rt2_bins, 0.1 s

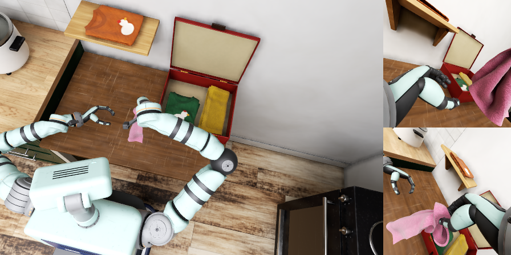R 467 -49 1155, 0 0 -100, 89 45 0, 4, tips 13 33 103, 14 51 105, 2 48 104. L 471 114 990, 0 -95 -32, -100 0 0, 37, tips 12 -14 105, 18 -64 105, 3 -63 105. Base. Camera 75 -221 2036, 40 -2 -92, 23 -96 12

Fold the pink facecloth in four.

0 128 128 128 128 128 139 255 128 129 127 128 128 128 128 128 128 128 128 128 128 128 128 139 128 128 128 128 128 128 128 128 128 128 128 128
